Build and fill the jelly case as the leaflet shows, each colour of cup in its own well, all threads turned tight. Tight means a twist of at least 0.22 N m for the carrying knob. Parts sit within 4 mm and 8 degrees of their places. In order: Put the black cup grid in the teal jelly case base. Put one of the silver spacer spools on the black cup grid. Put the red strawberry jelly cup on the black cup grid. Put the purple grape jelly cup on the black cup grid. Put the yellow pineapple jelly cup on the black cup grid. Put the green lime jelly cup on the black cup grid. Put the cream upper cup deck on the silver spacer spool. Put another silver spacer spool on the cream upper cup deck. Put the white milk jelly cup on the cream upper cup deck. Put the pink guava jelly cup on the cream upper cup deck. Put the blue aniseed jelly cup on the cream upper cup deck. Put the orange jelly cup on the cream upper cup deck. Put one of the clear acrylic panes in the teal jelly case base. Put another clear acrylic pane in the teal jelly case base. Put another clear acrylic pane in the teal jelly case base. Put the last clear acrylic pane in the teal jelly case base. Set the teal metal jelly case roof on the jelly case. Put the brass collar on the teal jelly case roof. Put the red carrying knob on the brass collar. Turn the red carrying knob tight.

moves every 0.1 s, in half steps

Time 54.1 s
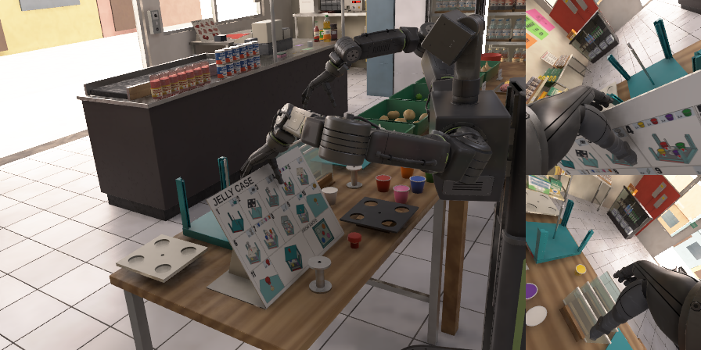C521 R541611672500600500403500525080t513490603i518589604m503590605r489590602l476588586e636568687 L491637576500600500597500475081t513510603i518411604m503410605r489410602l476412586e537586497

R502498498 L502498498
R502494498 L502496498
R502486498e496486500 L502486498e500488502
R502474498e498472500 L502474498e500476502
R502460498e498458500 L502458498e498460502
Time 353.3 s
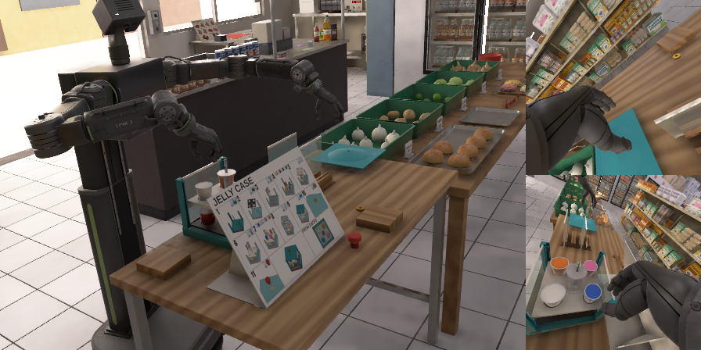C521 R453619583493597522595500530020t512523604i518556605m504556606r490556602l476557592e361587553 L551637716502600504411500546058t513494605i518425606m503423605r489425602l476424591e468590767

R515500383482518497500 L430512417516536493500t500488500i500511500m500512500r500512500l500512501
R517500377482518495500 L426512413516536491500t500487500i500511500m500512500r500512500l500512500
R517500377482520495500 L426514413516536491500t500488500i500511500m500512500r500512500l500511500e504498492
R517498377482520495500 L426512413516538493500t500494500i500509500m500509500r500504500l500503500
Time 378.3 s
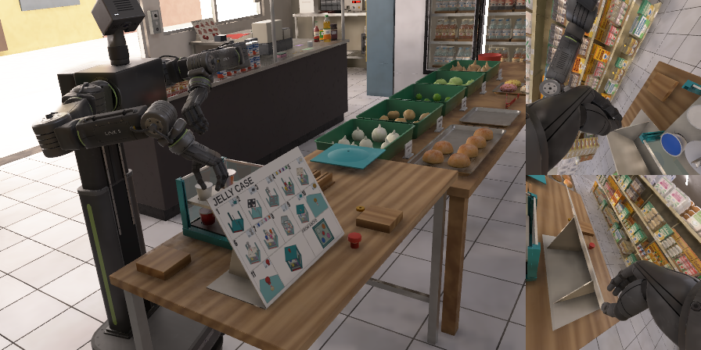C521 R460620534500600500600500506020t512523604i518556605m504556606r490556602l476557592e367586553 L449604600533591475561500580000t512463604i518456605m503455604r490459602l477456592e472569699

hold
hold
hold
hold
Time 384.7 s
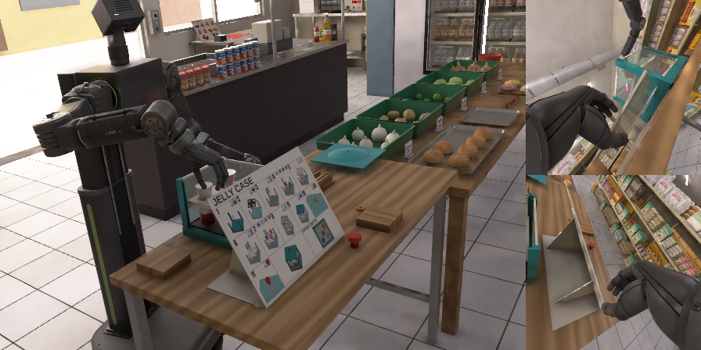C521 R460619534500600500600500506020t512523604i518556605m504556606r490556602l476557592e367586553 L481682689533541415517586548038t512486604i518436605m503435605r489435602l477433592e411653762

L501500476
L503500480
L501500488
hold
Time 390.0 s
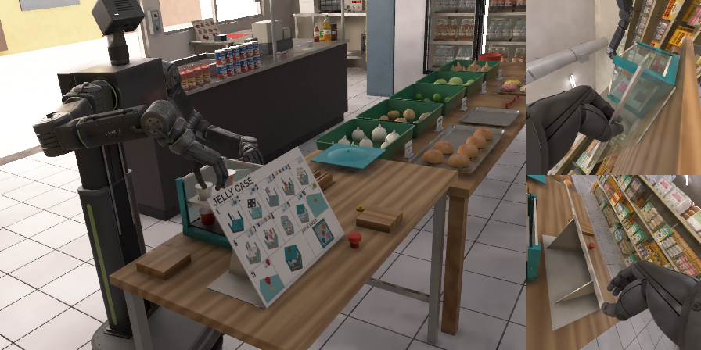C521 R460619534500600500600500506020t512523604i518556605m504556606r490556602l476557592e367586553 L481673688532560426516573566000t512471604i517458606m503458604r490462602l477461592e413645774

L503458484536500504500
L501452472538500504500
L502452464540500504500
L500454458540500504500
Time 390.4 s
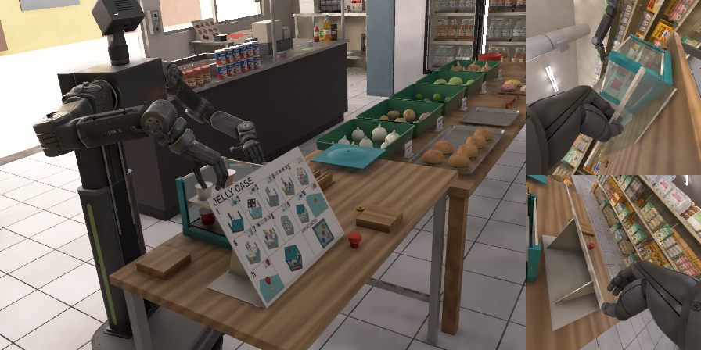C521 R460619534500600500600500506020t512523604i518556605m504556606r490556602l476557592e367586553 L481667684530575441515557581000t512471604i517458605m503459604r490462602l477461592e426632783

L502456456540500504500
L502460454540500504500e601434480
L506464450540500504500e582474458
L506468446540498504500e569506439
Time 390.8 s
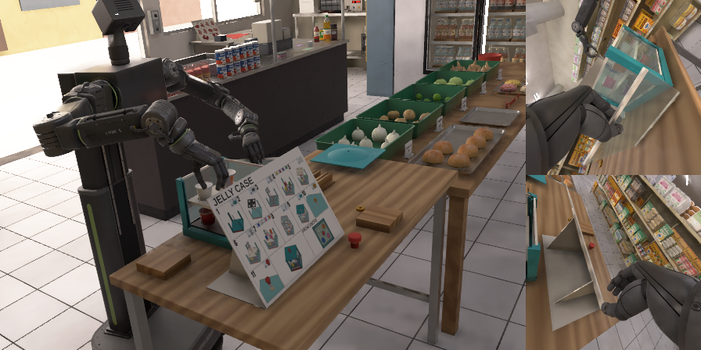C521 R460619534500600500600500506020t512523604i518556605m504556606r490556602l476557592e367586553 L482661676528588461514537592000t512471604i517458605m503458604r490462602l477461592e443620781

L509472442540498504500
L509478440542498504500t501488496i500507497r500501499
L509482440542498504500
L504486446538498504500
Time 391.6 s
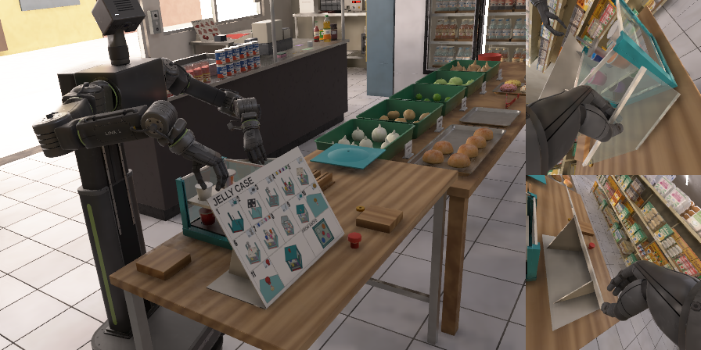C521 R460620534500600500600500506020t512523604i518556605m504556606r490556602l476557592e367586553 L484656661525597497512500599000t512470604i518457606m503458604r490461602l477461592e460625756

Lm500502499
L500498502500500500500
hold
hold
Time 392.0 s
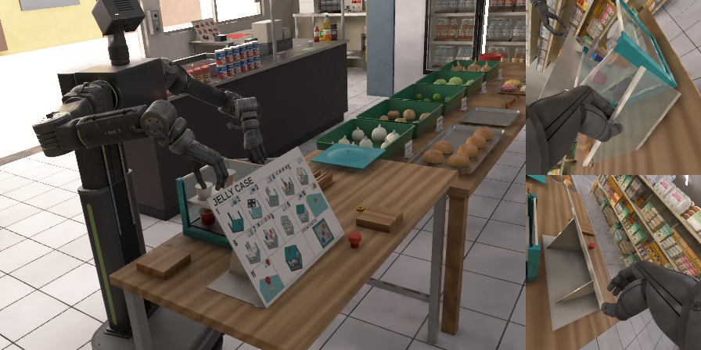C521 R460619534500600500600500506020t512523604i518556605m504556606r490556602l476557592e367586553 L484656661525597497513499599000t512470604i518457606m503458604r490461602l477461592e460625756

L496492502
L494482502500500498500
L492472502500500496500
L490466502500500494500
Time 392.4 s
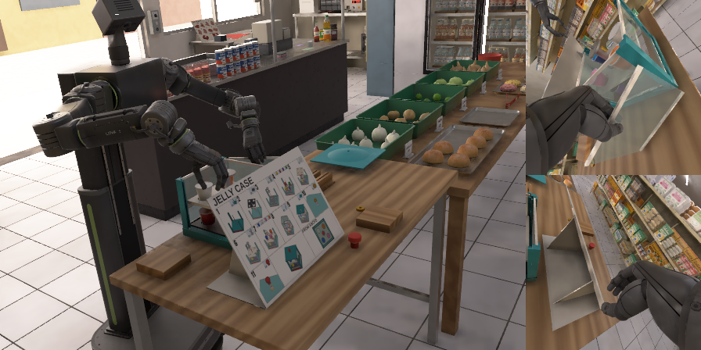C521 R460620534500600500600500506020t512523604i518556605m504556606r490556602l476557592e367586553 L483654661526597498513499599000t512470604i518457606m503458604r489461602l477461592e461625756

L490466502500500494500
L492472504t502489497
L494480504
L496490504500500498500
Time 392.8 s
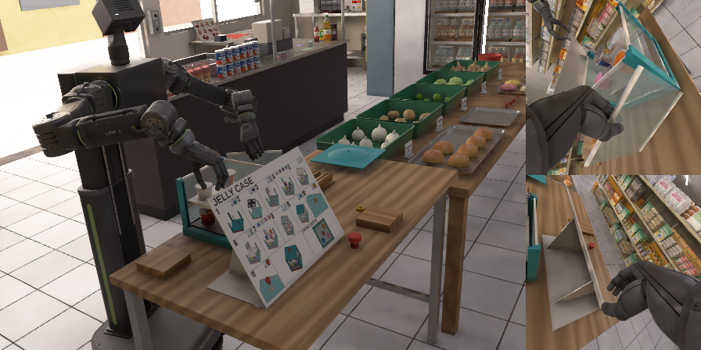C521 R460620534500600500600500506020t512523604i518556605m504556606r490556602l476557592e367586553 L482649661528596498513499599000t512470604i518457606m503458604r489461602l477461592e462623756

hold
hold
hold
hold
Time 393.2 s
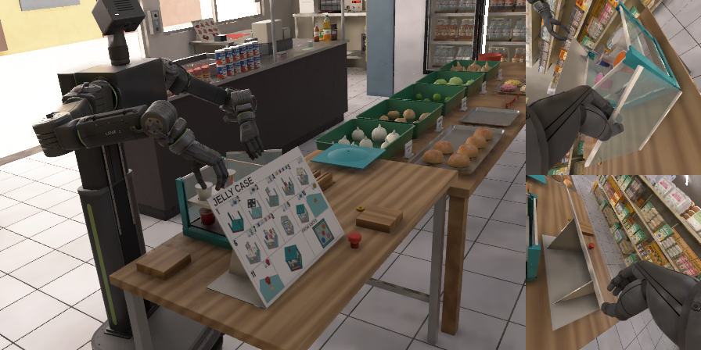C521 R460620534500600500600500506020t512523604i518556605m504556606r490556602l476557592e367586553 L482649661529596498512498599000t513470604i518457606m503458604r489461602l477461592e462623756

hold
hold
hold
L498486502
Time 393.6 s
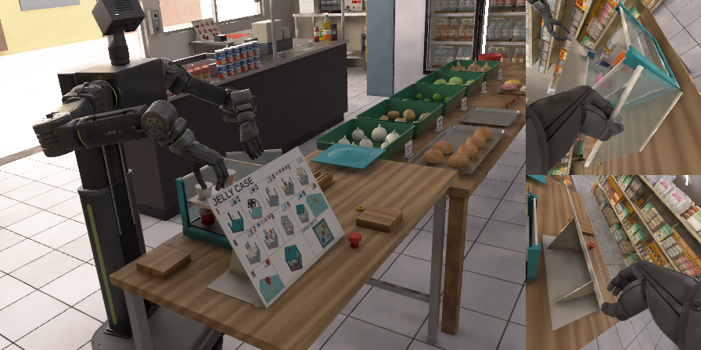C521 R460620534500600500600500506020t512523604i518556605m504556606r490556602l476557592e367586553 L482649661529596498513498599000t513470604i518457606m503458604r489461602l477461592e462623756

L498474502
L498462502e514476499
L498456500e522462501
L496446500500502500500e528448501
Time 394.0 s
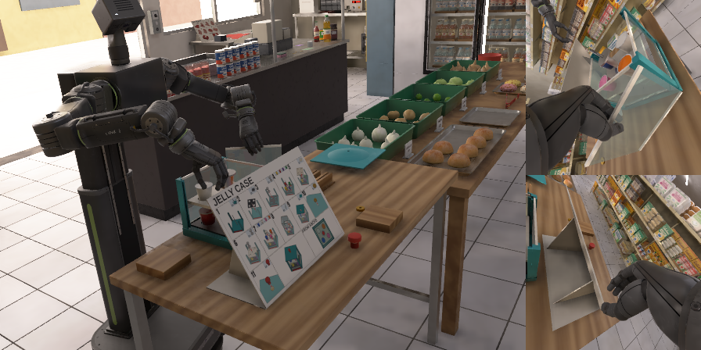C521 R460619534500600500600500506020t512523604i518556605m504556606r490556602l476557592e367586553 L482643661529596498513498599000t513470604i518457606m503458604r489461602l477461592e464620756

L496436498500504500500e530442499
L494426496500506500500e532432497
L494418494500506502500m500503498e530432491
L492412494500506502500e529428489
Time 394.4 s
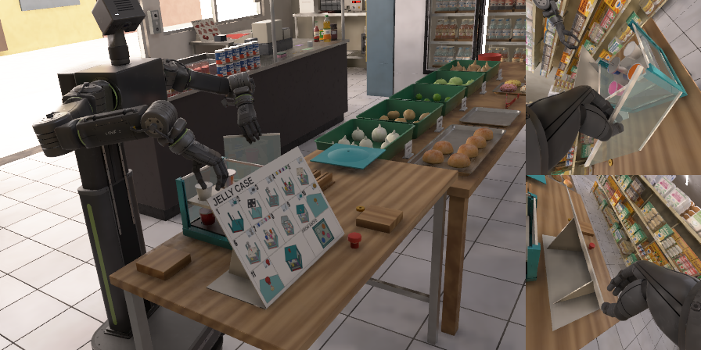C521 R460620534500600500600500506020t512523604i518556605m504556606r490556602l476557592e367586553 L481632660529596497515498599000t513470604i518457606m503458604r489461602l477461592e469609755

L492408492500508500500e527420489
L492404490498510500500e525412489
L492404490498510500500e518410491
L490402490500510500500e517416485
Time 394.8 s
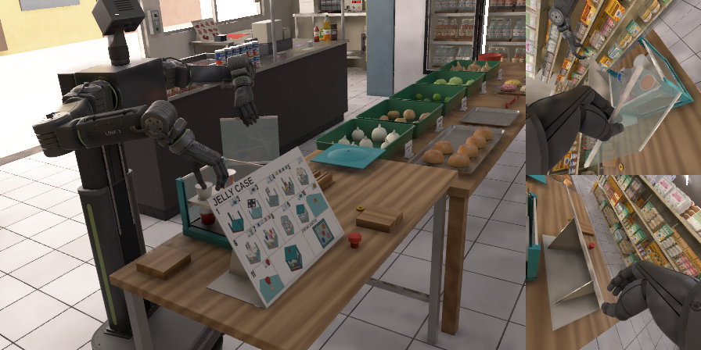C521 R460620534500600500600500506020t512523604i518556605m504556606r490556602l476557592e367586553 L480618658529596496520499598000t513470604i518457606m503459604r490461602l477461592e473594753

L490402490500510500500e513418481
L489406487500510500500e507416484
L489406483500510500500e505422480
L485418479500510500500e501424476
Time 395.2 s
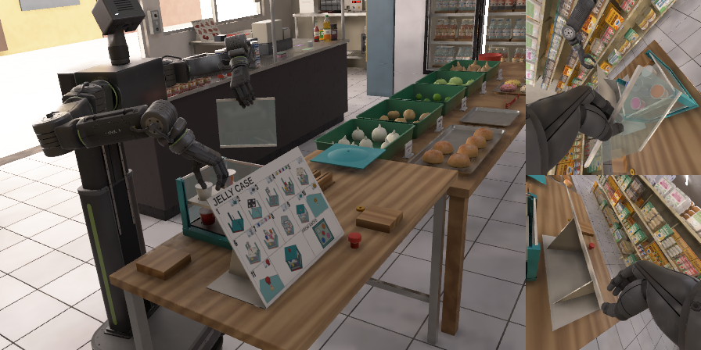C521 R460620534500600500600500506020t512523604i518556605m504556606r490556602l476557592e367586553 L479600655529596494526498596000t513470604i518457606m503459604r490461602l477461592e475580750

L481426471500510502500e503440466
L478438461498510500500e504450456
L472450453498510500500
L466464444500510500500
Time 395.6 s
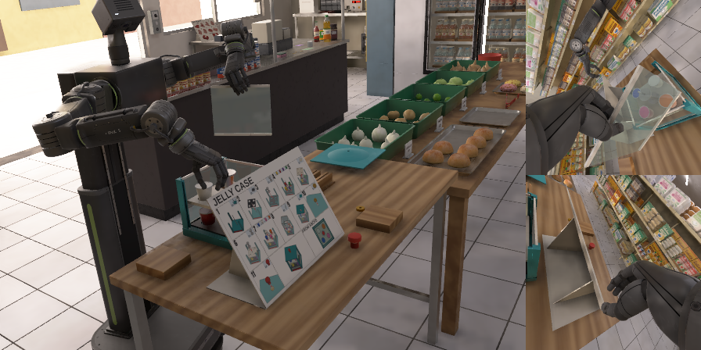C521 R460620534500600500600500506020t512523604i518556605m504556606r490556602l476557592e367586553 L475588648528596492532499595000t513470604i518457606m503459604r490461602l477461592e475570743

L463476436500510500500
L459486426500510500500
L455492420498510500500
L454496418498510500500
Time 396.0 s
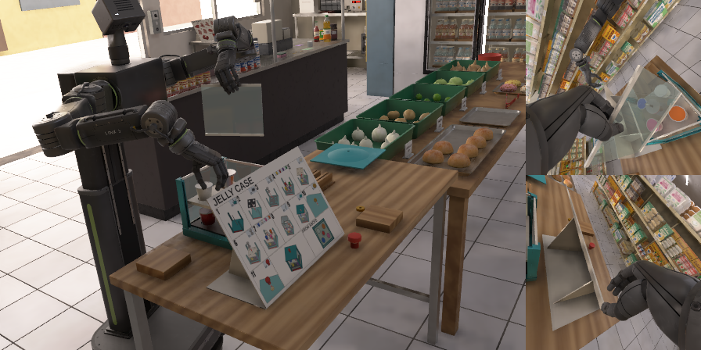C521 R460620534500600500600500506020t512523604i518556605m504556606r490556602l476557592e367586553 L469585636527596491538498593000t513470604i518457606m503459604r490461602l477461592e476567730

L454498418498510500500e494486418
L453500420498510500500
L455502420498510500500
L457508424498510500500
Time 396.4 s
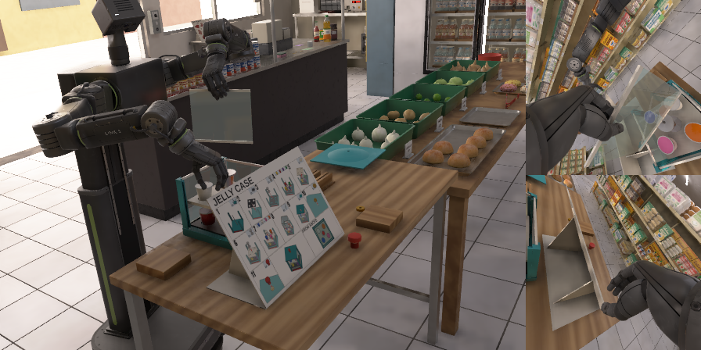C521 R460620534500600500600500506020t512523604i518556605m504556606r490556602l476557592e367586553 L461586621526596489543498590000t513470604i518457606m503459604r490461602l477461592e475565716

L459514428498510500500
L463526434498510500500t500489496
L465534440498510500500
L470546449498510500500
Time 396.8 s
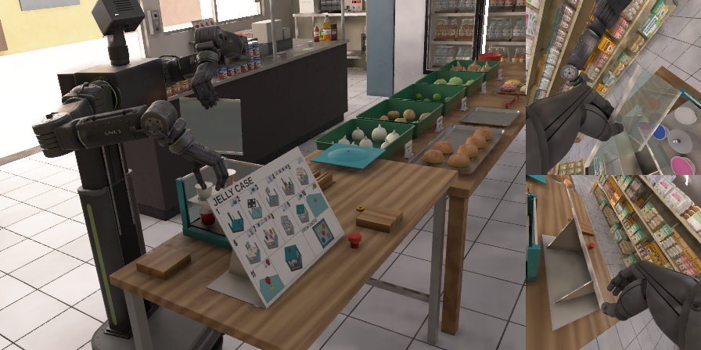C521 R460620534500600500600500506020t512523604i518556605m504556606r490556602l476557592e367586553 L455590608525596487549499587000t512470604i518457606m503459604r490461602l477461592e472566703

L474552457500508498500e490524460
L477554467500508500500e492524466
L483554475500506500500e493524472
L487552481498506500500
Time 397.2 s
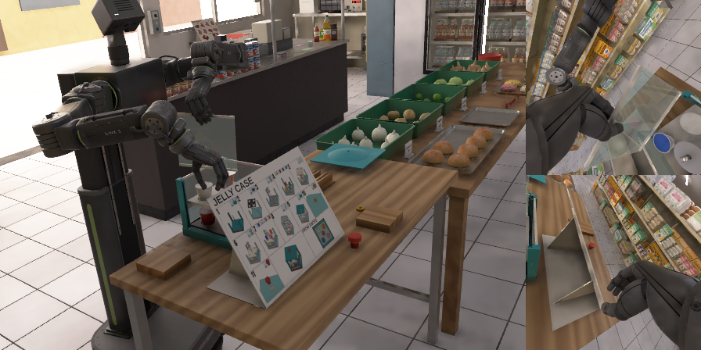C521 R460620534500600500600500506020t512523604i518556605m504556606r490556602l476557592e367586553 L451599601525596486553498585000t512470604i518457606m503459604r490461602l477461592e471570697

L489548485498506500500
L490532492
hold
hold
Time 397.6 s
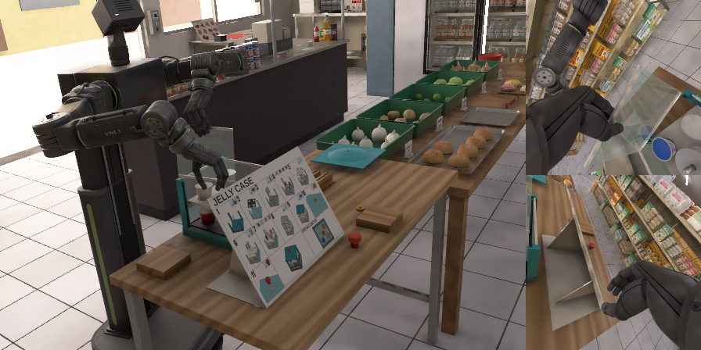C521 R460620534500600500600500506020t512523604i518556605m504556606r490556602l476557592e367586553 L449606599524596485555499584000t512470604i518457606m503459604r490461602l477461592e471574695

hold
hold
hold
hold
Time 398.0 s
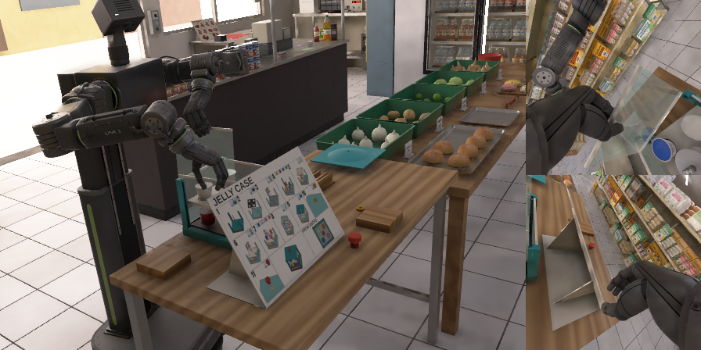C521 R460620534500600500600500506020t512523604i518556605m504556606r490556602l476557592e367586553 L449606599524596485555499583000t512470604i518457606m503459604r490461602l477461592e471574695

hold
L500496504
hold
hold
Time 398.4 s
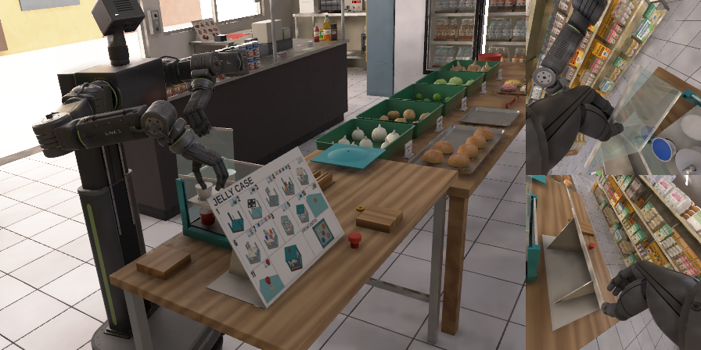C521 R460620534500600500600500506020t512523604i518556605m504556606r490556602l476557592e367586553 L449606599524596485555499583000t512470604i518457606m503459604r490461602l477461592e471574695

hold
hold
L502498508500500498500
L504498510498502496500
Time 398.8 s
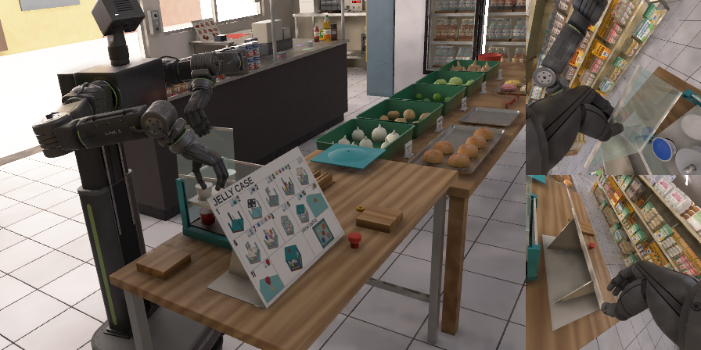C521 R460620534500600500600500506020t512523604i518556605m504556606r490556602l476557592e367586553 L450606599525596485555499583000t512470604i518457606m503459604r490461602l477461592e471574695

L505502512
L505504512498502496500
L504508510
L500510508
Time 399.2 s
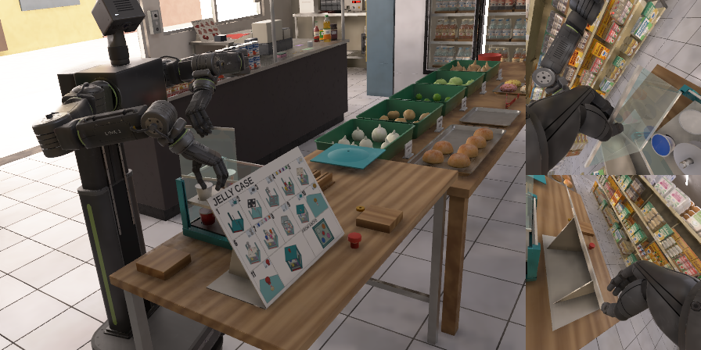C521 R460620534500600500600500506020t512523604i518556605m504556606r490556602l476557592e367586553 L451607600527595484556498583000t512470604i518457606m503459604r490461602l477461592e472575697

L496510504
L492508502
L490506498500502498500
L488504497
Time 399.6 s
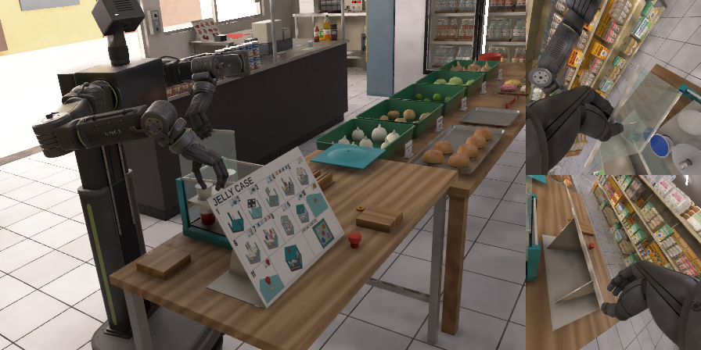C521 R460620534500600500600500506020t512523604i518556605m504556606r490556602l476557592e367586553 L450609600527595484556498583000t512470604i518457606m503459604r490461602l477461592e472576697

L488502495500504500500
L486500495
L486498495498504500500
L486498495498504500500
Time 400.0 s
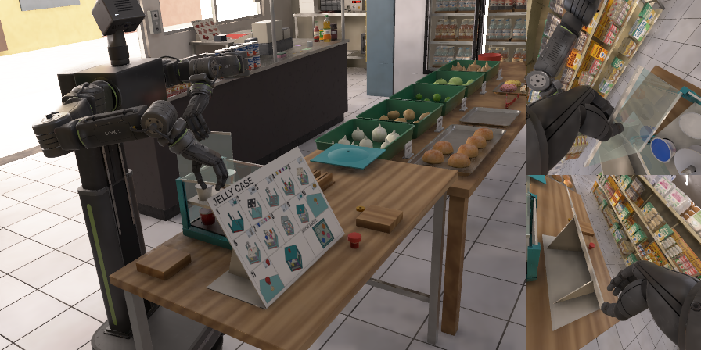C521 R460620534500600500600500506020t512523604i518556605m504556606r490556602l476557592e367586553 L448609599527595483558498582000t512470604i518457606m503459604r490461602l477461592e471576695

L486496495498506500500
L488498493500508500500
L490498494500512500500
L490498492500514500500
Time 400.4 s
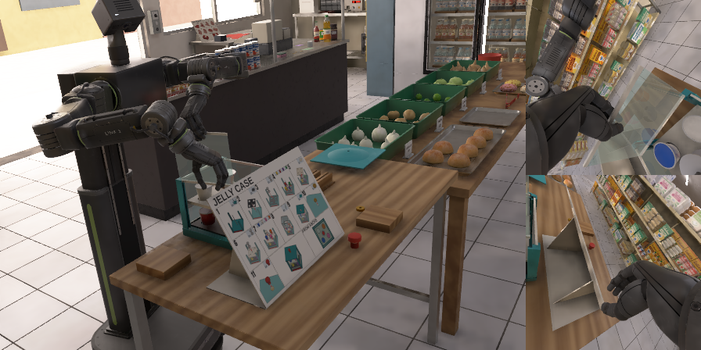C521 R460620534500600500600500506020t512523604i518556605m504556606r490556602l476557592e367586553 L446609597526595482562498579000t512470604i518457606m503459604r489461602l477461592e470577693

L490498492500516500500
L490498492500516500500e493504486
L492498492500516500500e493500488
L494500494498514500500e493492486
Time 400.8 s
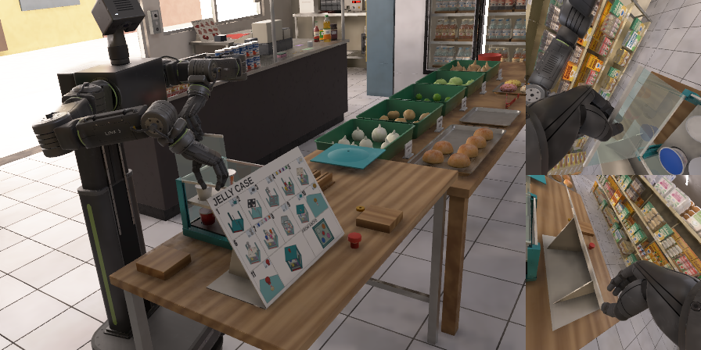C521 R460619534500600500600500506020t512523604i518556605m504556606r490556602l476557592e367586553 L445609595524595480569498573000t512470604i518457606m503459604r489461602l477461592e469577691

L494502496498510500500i500507498m501504498
L498504500500506500500e496492496
L500506502e498494500
L502510504500500500500e498490498
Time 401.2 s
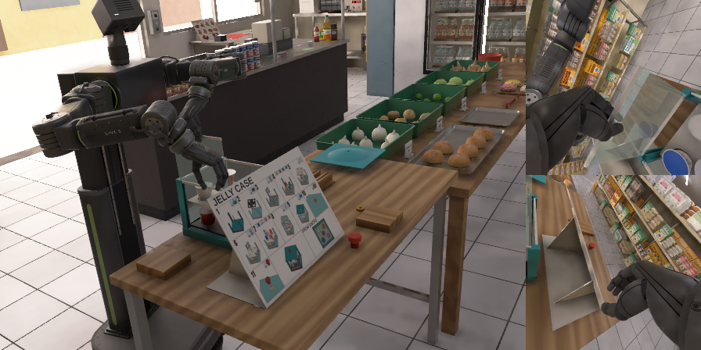C521 R460620534500600500600500506020t512523604i518556605m504556606r490556602l476557592e367586553 L445610594523595478572498569000t512470604i519457606m503459604r489461602l477461592e468576690

L502512506
L502512506
L500508504
hold
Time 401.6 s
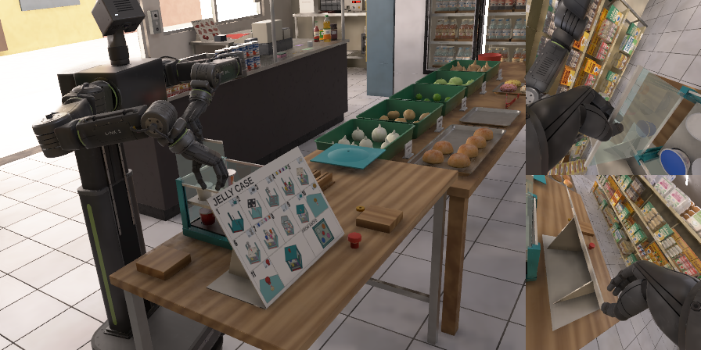C521 R460620534500600500600500506020t512523604i518556605m504556606r490556602l476557592e367586553 L445613594523595478572498569000t512470604i519457606m503459604r489461602l477461592e469576691

hold
L498498504
hold
hold
L500510504
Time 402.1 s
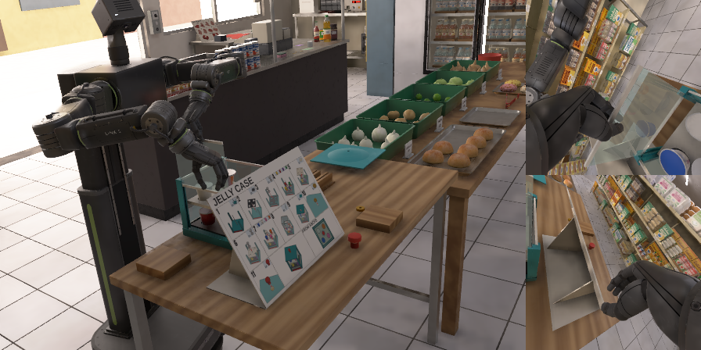C521 R460620534500600500600500506020t512523604i518556605m504556606r490556602l476557592e367586553 L445613594523595478572498569000t512470604i519457606m503459604r489461602l477461592e469576691

L502526504
L502542506
L502554506
L502564506
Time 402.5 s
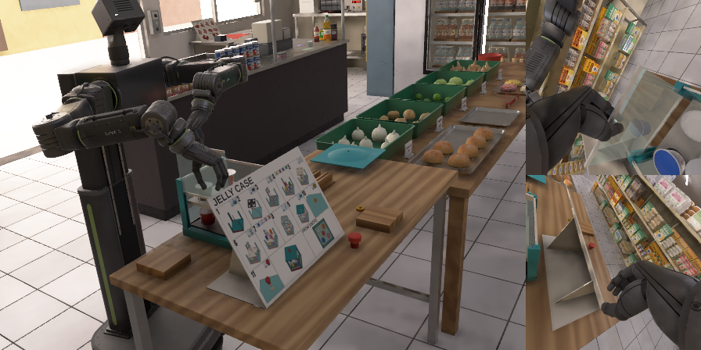C521 R460620534500600500600500506020t512523604i518556605m504556606r490556602l476557592e367586553 L446621595523595478572498569000t512470604i519457606m503459604r489461602l477461592e469580691

L502572504e500534496
L500578504
L500582504
L498582504t501489496r501503499
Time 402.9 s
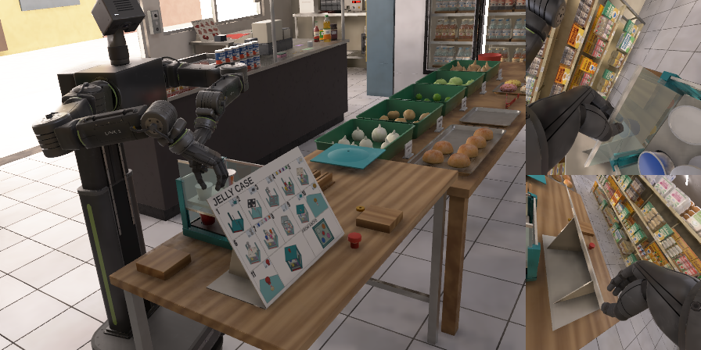C521 R460620534500600500600500506020t512523604i518556605m504556606r490556602l476557592e367586553 L446635595523595478572498569000t512470604i519457606m503459604r489461602l477461592e470586691

L498580504
L498570504
L498560504
L498542504
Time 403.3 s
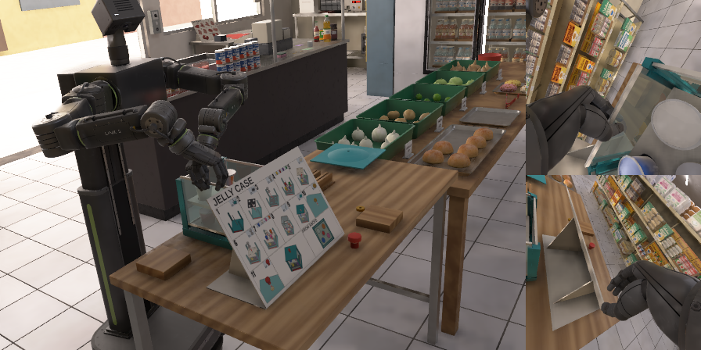C521 R460620534500600500600500506020t512523604i518556605m504556606r490556602l476557592e367586553 L446647594523595478572498569000t513470604i519457606m503459604r490461602l477461592e469594691

L498526504
hold
L500502504
hold
hold
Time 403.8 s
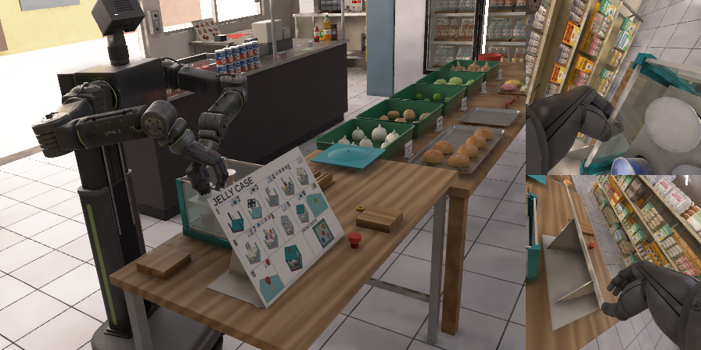C521 R460620534500600500600500506020t512523604i518556605m504556606r490556602l476557592e367586553 L446649595523595478572498569000t513470604i519457606m503459604r490461602l477461592e468596691

R489498475 Lt501495499i499504499m500502499r500501499
R478496449 L500496504t500501500i500501500m500501500r500501500
R469496429 Li500499500m500499500r500499500l500499500
R469498429 L500492504t500502500i500499501m500498500r500498500l500498500
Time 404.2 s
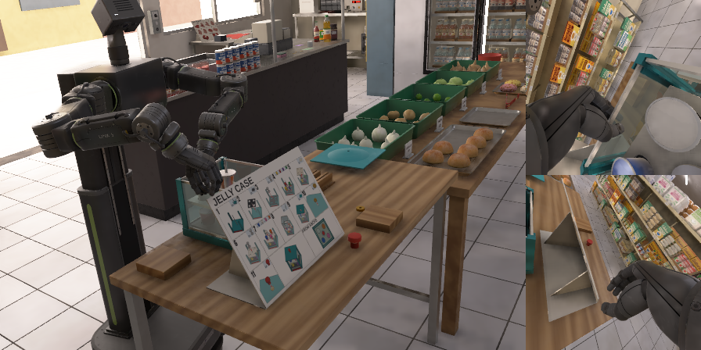C521 R457619525500600500600500506020t512523604i518556605m504556606r490556602l476557592e367586553 L446649595523595478572498569002t513472604i519455606m503458604r490460603l477460592e468596691

R478498451 L500482504t500502500i500498501m500497500r500497500l500497500
R487498477 L500468504t500503500i500498500m500497500r500497500l500497500e502478498
L498444504t500508500i500488500m500490500r500488500l499490500
L498422504t500506500i499489499m500490501l499487501
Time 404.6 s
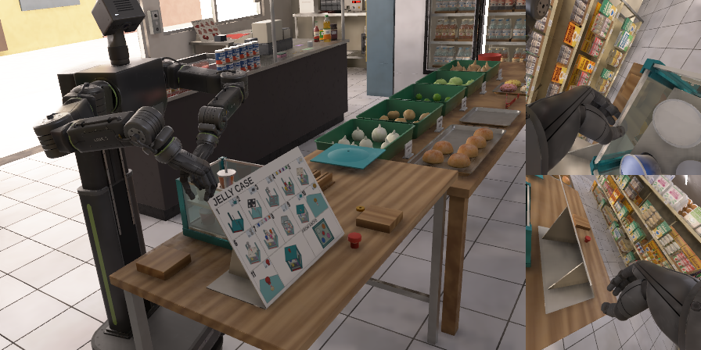C521 R455620520500600500600500506020t512523604i518556605m504556606r490556602l476557592e368586553 L446643595523595478572498569015t513477604i519448607m503451604r490452603l477453592e469593691

L498398502t500503500i499492499m500492501r500492499l500490500
L498388502t500499500i499498499r500494500l500494500
L498394502m500498500r500496500l501495499e498444496
L498410504
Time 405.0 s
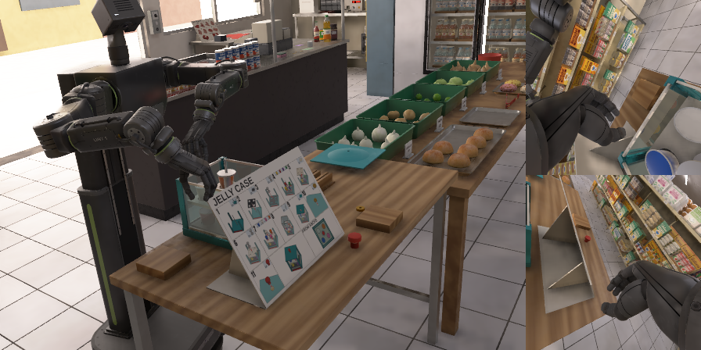C521 R455619520500600500600500506020t512523604i518556605m504556606r490556602l476557592e368586553 L446625595523595478572498569020t513477604i518444605m503445605r490445602l477444592e470583692

L498440504l500498500
hold
hold
hold
hold
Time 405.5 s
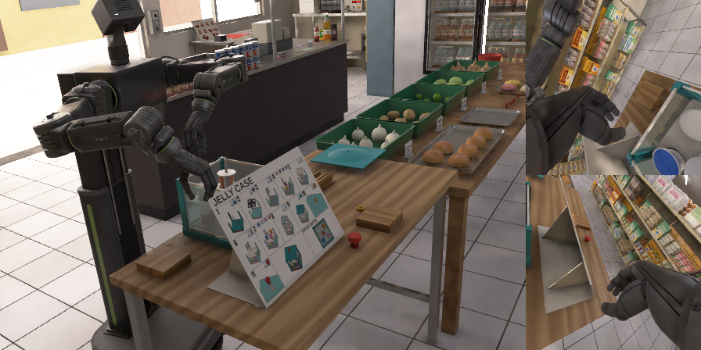C521 R455620520500600500600500506020t512523604i518556605m504556606r490556602l476557592e368586553 L446619595523595478572498569020t513477604i518444605m503444605r490444602l477442592e469579692

B502502503
B508506513
B517513528
B525520542
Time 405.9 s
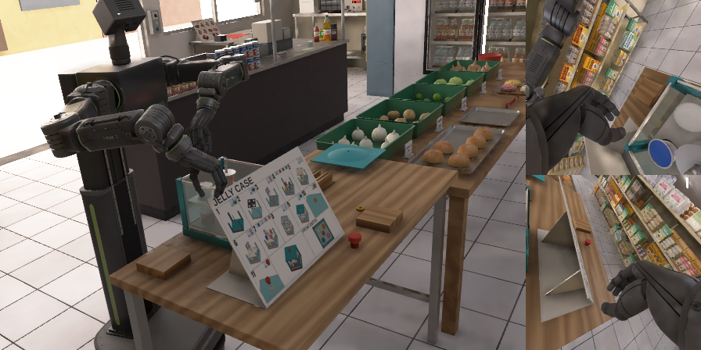C521 R464619525501600500599499510020t512523604i518556605m504556606r490556602l476557592e378586554 L452619599524595480569498572020t513477604i518444605m503444605r490444602l477442592e473579697

B532527554
B538532563
B541535570
B542536573
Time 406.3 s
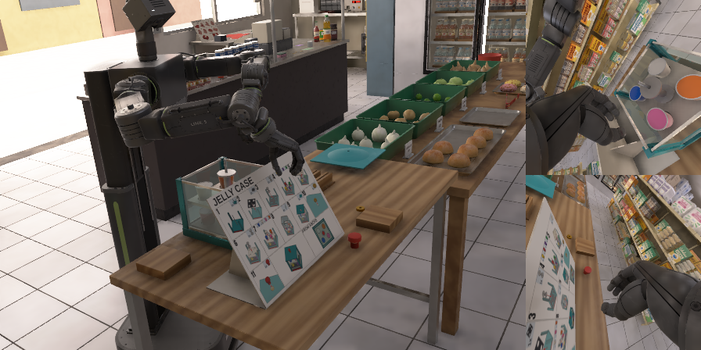C521 R513620553500600500596500528020t512523604i518556605m504556606r490556602l476557592e421586566 L488620624527595484555499584020t513477604i518444605m503444605r490444602l477442592e489579724

B541536572
B540534568
B536531562
B531526553
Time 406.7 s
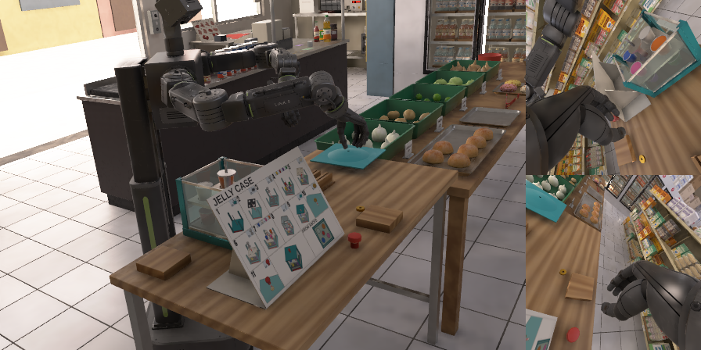C521 R558620595500600500588500547020t512523604i518556605m504556606r490556602l476557592e465586588 L519619659530595490536499593020t513477604i518444605m503444605r490444602l477442592e499579756

B524520542
R492496498 B516513528
B508506513
hold
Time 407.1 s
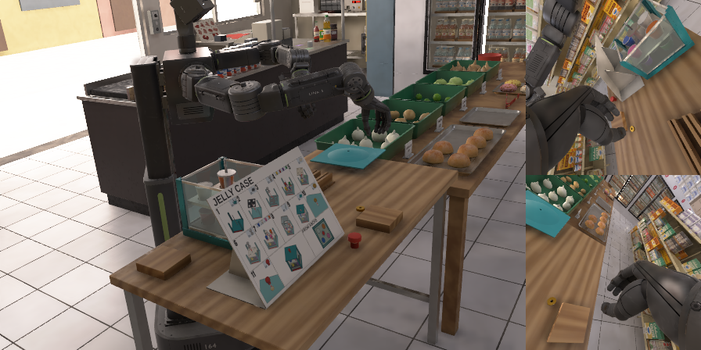C521 R575619616500600499583501555020t512523604i518556605m504556606r490556602l476557592e482586600 L530619677531595492528499596020t513477604i518444605m503444605r490444602l477442592e501579771

hold
hold
hold
hold
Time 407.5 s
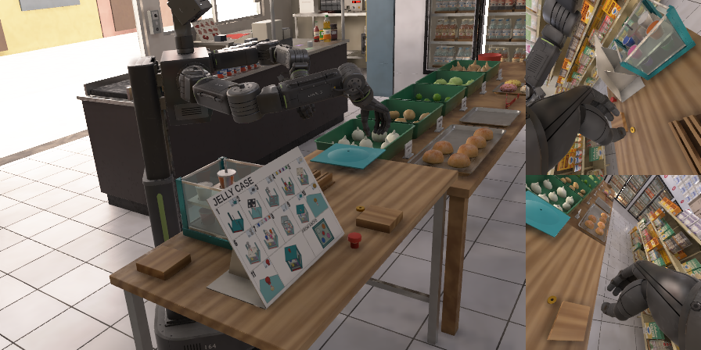C521 R574619615500600500584500555020t512523604i518556605m504556606r490556602l476557592e483586600 L529619675531595493528498596020t513477604i518444605m503444605r490444602l477442592e501579771

hold
L496498500
hold
hold
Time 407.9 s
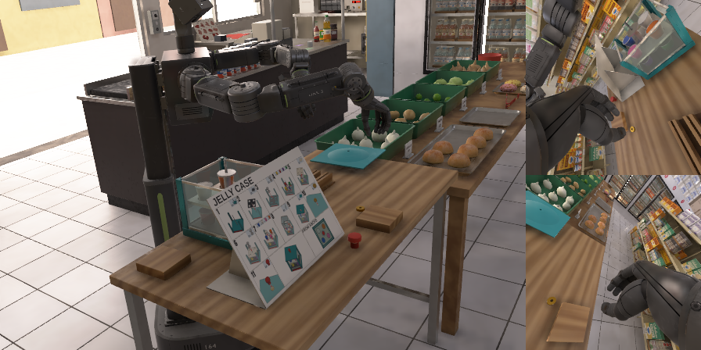C521 R574619615500600500584500555020t512523604i518556605m504556606r490556602l476557592e483586600 L530619675531595493528498596020t513477604i518444605m503444605r490444602l477442592e501579771

hold
hold
Li500499500
Lt500506502i499492502m500505497r500502499
